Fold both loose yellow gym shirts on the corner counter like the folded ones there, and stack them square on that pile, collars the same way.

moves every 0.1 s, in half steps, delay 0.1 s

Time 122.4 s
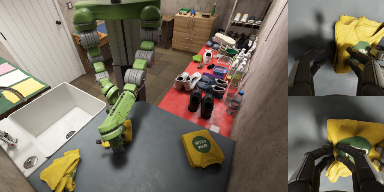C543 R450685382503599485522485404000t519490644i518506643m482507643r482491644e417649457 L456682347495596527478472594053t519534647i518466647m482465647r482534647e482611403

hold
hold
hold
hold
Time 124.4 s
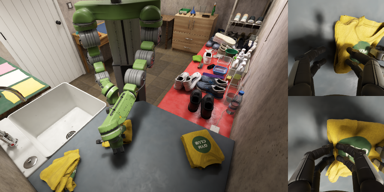C543 R450685382503599485522485404000t519491644i518506643m482507643r482491644e417649457 L456682347495596527478472594053t519534647i518466647m482465647r482534647e482611403

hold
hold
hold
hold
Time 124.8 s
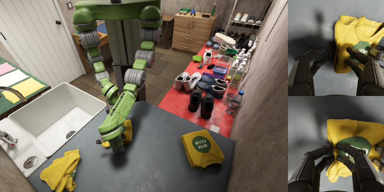C543 R450685382503599485522485404000t519491644i518506643m482507643r482491644e417649457 L456682347495596527478472594053t519534647i518466647m482465647r482534647e482611403

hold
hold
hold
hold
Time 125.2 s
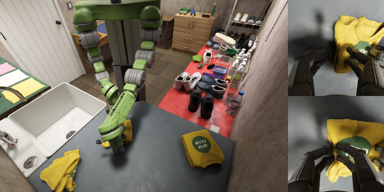C543 R450685382503599485522485404000t519491644i518506643m482507643r482491644e417649457 L456682347495596527478472594053t519534647i518466647m482465647r482534647e482611403

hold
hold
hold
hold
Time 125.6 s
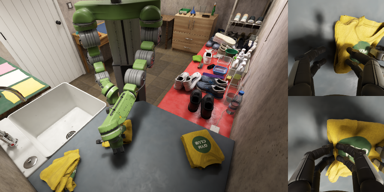C543 R450685382503599485522485404000t519491644i518506643m482507643r482491644e417649457 L456682347495596527478472594053t519534647i518466647m482465647r482534647e482611403

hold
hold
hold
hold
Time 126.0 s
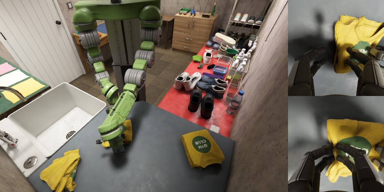C543 R450685382503599485522485404000t519491644i518506643m482507643r482491644e417649457 L456682347495596527478472594053t519534647i518466647m482465647r482534647e482611403

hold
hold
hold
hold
